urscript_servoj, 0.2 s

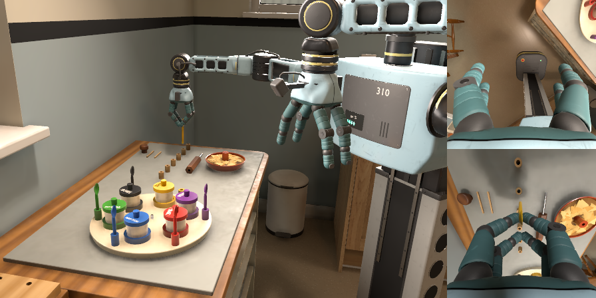R joints 81 94 -81 60 -90 90 6, 321 -704 158, 0 0 -100, -77 64 0, 0, tips 18 -9 130, 19 7 130, -19 6 130, -19 -5 130. L joints 143 37 -119 105 -50 87 -34, 411 139 335, 0 0 -100, 0 -100 0, 112, tips 19 66 131, 19 -66 131, -19 -66 131, -19 66 131. Torso joints 667. Base. Camera 864 659 561, -44 -83 -33, -89 46 2
servoj([1.4144, 1.6362, -1.4128, 1.0525, -1.5631, 1.5722, 0.1110]) # right
rq_move(255) # right
set_thumb([0.018, -0.009, 0.130]) # right
set_index([0.019, 0.007, 0.130]) # right
set_middle([-0.019, 0.006, 0.130]) # right
set_ring([-0.019, -0.005, 0.130]) # right
servoj([2.4903, 0.6499, -2.0801, 1.8404, -0.8705, 1.5235, -0.5876]) # left
rq_move(0) # left
set_thumb([0.019, 0.066, 0.131]) # left
set_index([0.019, -0.066, 0.131]) # left
set_middle([-0.019, -0.066, 0.131]) # left
set_ring([-0.019, 0.066, 0.131]) # left
set_torso([0.667])
set_base([0.000, 0.000, 0.0000])

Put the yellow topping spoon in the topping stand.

servoj([1.4148, 1.6779, -1.3824, 1.3226, -1.5616, 1.6063, 0.3396]) # right
set_thumb([0.018, 0.001, 0.125]) # right
set_index([0.019, -0.011, 0.121]) # right
set_middle([-0.019, -0.010, 0.121]) # right
set_ring([-0.019, 0.010, 0.121]) # right
set_base([0.000, 0.000, -0.0001])
